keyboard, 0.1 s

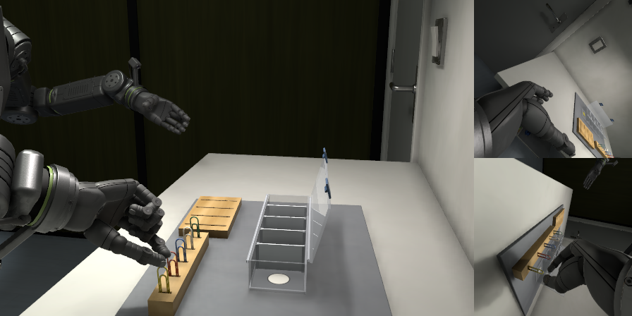R -86 232 482, 81 58 -12, 15 0 99, 1, tips 13 28 103, 14 47 104, 5 37 62, -8 34 55, -18 33 50. L -163 174 1092, 27 8 -96, -87 -41 -28, 81, tips 13 10 103, 18 -89 104, 3 -89 105, -11 -90 102, -24 -88 86. Base. Camera 302, 0 25 97, 100 1 0

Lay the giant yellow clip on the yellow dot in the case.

R> f2 z5 thumb 1 1 0
